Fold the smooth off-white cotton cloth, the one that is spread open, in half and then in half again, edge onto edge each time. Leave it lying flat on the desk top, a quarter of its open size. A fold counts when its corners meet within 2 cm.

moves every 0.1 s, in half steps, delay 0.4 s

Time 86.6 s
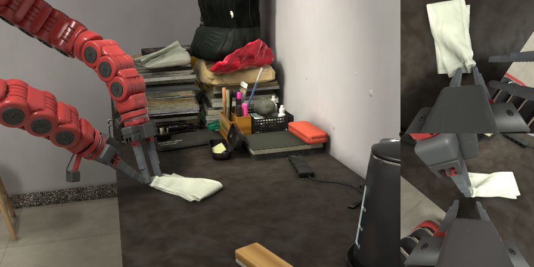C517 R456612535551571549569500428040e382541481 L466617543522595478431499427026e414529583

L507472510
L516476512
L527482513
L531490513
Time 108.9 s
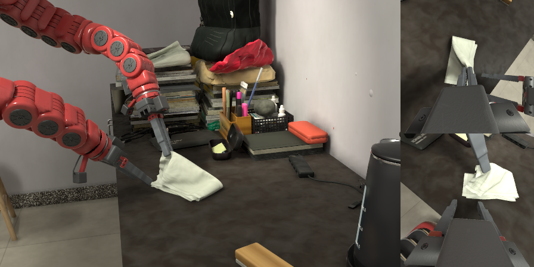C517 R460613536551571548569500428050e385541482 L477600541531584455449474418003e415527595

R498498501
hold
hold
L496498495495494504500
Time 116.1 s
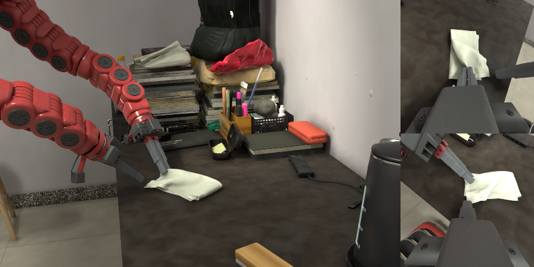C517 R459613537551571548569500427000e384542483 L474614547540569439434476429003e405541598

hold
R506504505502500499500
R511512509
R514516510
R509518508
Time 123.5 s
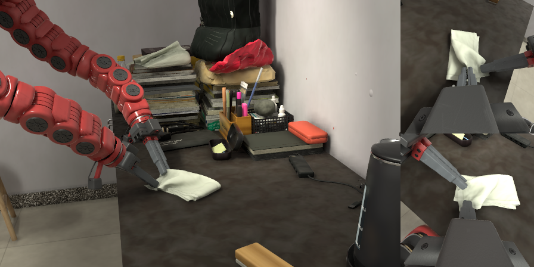C517 R467617538552570549569500427000e394543486 L474614547540569439434476429003e405541598

R490500509
hold
R494500502
hold
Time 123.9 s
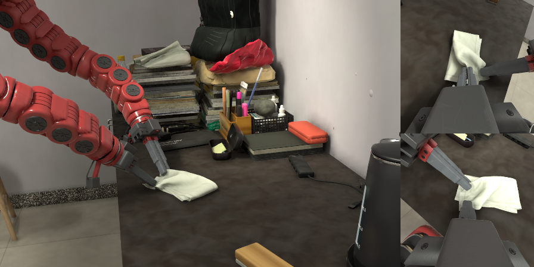C517 R466617540552570549569500427000e392544487 L474614547540569439434476429003e405541598

hold
hold
L497500503
L496500508
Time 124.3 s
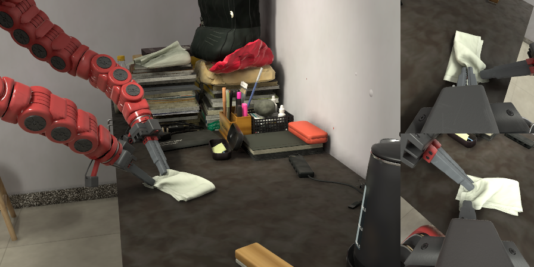C517 R465617541552570549569500427000e391544488 L474614547540569439434476429003e405541598

L497500511499500498500
L498500513
R498502501 L498500513
L497500511
L496500508500502500500
R497500499
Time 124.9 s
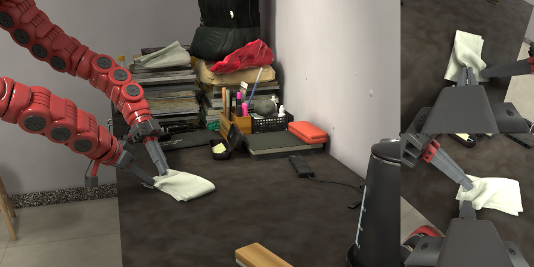C517 R465617541552570549569500427000e391544488 L474614548540569439434476429003e405541598

hold
hold
hold
R496492501
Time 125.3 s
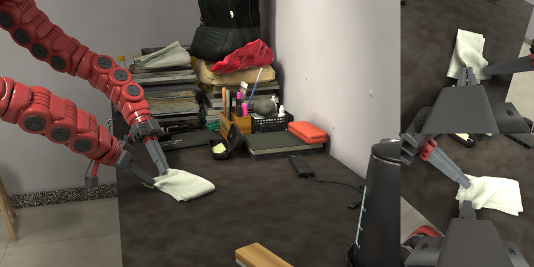C517 R465617541552570549569500427000e391544488 L474615550540568439433476429003e405541599

R494486502499498503500
R492478507
R490476514
R488480529
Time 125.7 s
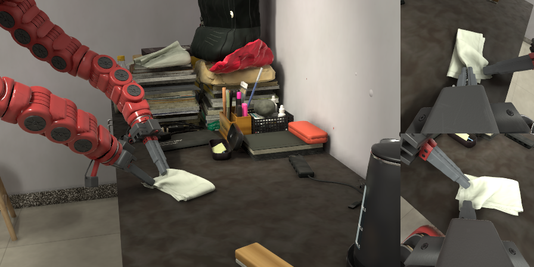C517 R465617541552570549569500427000e391544487 L473615550540568439433476430003e405541599

R489490539
R495502544
R497512543
R499516532
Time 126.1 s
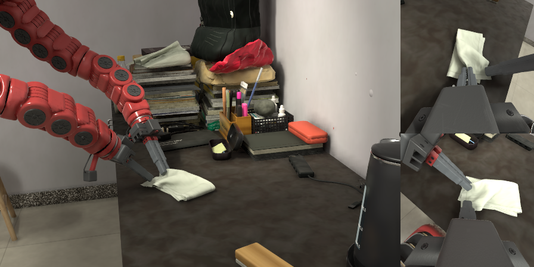C517 R464615542551571549569500428000e389543488 L473615550540568439433476430003e405541599

R502516518
R502512506
R503506503
R501502502
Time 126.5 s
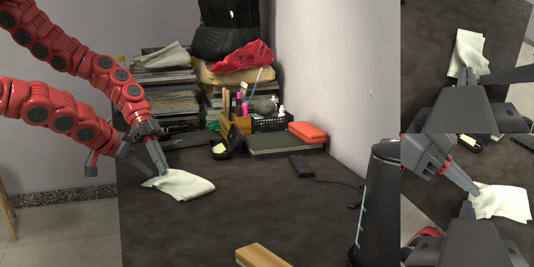C517 R463615550551571549569500428000e388545494 L473615550540568439433476430003e405541599

hold
hold
R497500499
R496502501
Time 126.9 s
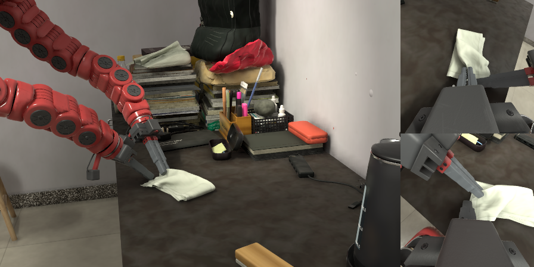C517 R463618551551571549569500428000e389546496 L473615550540568439433476430003e405541599

hold
R496502501499502498500
hold
hold
hold
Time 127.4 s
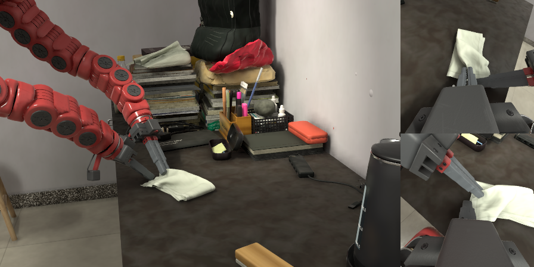C517 R463618552551571549569500428000e390546496 L473615550540568439433476430003e405541599

R496502501
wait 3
L501498504
L504498507
L505498511
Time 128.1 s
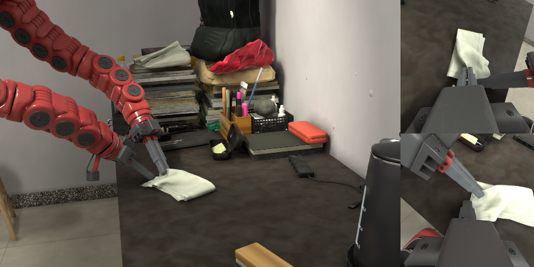C517 R463618552552571548569499427000e389547497 L473615550540568439433476430003e405541599

L505498511
L505498511
L505498511
L505498509
L505500509
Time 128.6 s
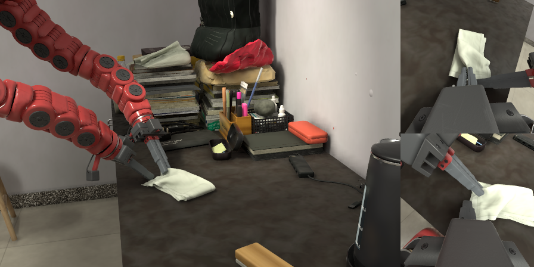C517 R463618552552571548569499427000e389547497 L474615551540568439433476430003e406541599

hold
L501498504
hold
hold
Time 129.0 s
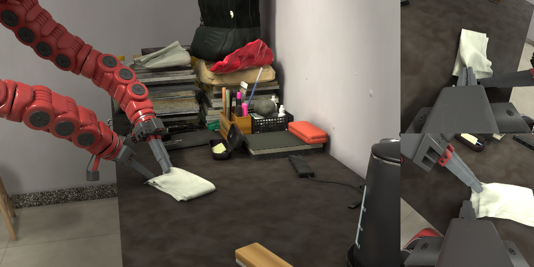C517 R463618552552571548569499427000e389547497 L476615553540568439433476430003e407540600

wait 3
Le494510494
hold
hold
Le497506490
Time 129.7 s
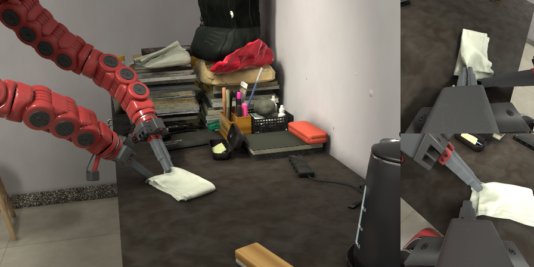C517 R463618552552571548569499427000e389547497 L476615553540568439433476430003e408540600

hold
R497504499 L501496502500498500500e495506485
Le500502485
R496502499
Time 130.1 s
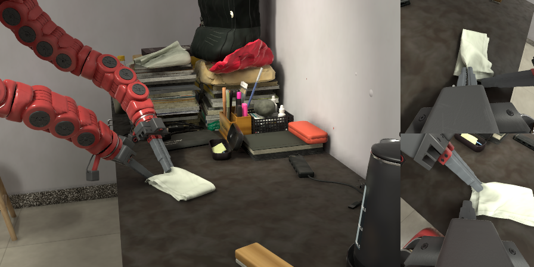C517 R463618552552571548568499427000e389547497 L476615553540568439433476430003e407541599

L500498500e503500484
Le503498484
hold
R498504501 Le507492489
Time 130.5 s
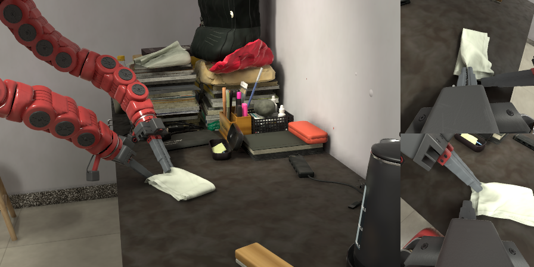C517 R463618552552570548569499427000e389547497 L476615554540569439433476429003e406543597

hold
L500496500501502502500e513486490
R498502501 L501498502503504510500e531478499
L504498505503506518500
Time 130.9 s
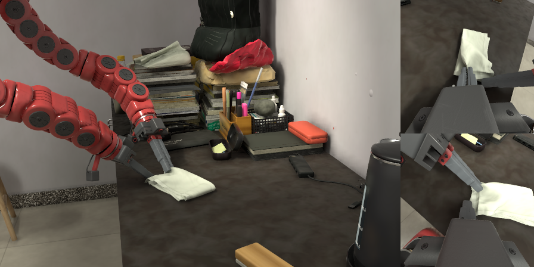C517 R463618552552570548569499427000e389547497 L476615553540568439434476429003e406542594

L504500505504508526500
L504500507505508528500
L504500505505508528500
L502498508506508525500e594442538
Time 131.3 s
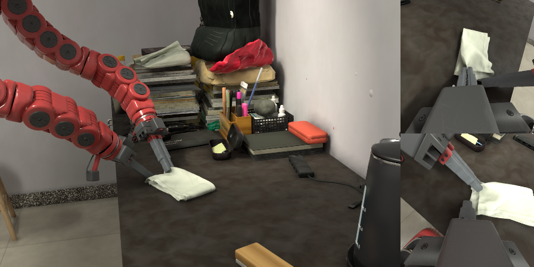C517 R463618552552570548569499427000e389547497 L476615554539569439434476429003e408541593

L496500508505508524500e587446525
L494502508507508521500
L497498505505506517500
L507488502504502511500
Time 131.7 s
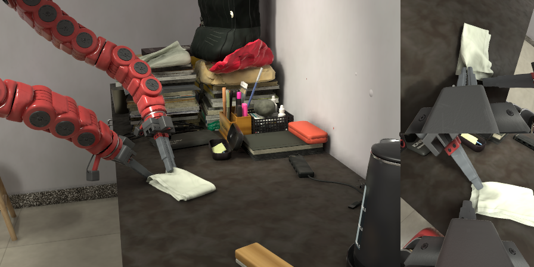C517 R463618552552571548569499427000e389547497 L477616554525576440435467432003e420534597

hold
hold
R496504501
L496498501
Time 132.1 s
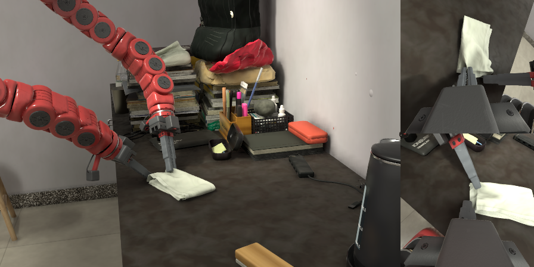C517 R463618552552571548569499427000e389547497 L477616556512580441437461433003e433526599

R496502499
L498498501
hold
hold
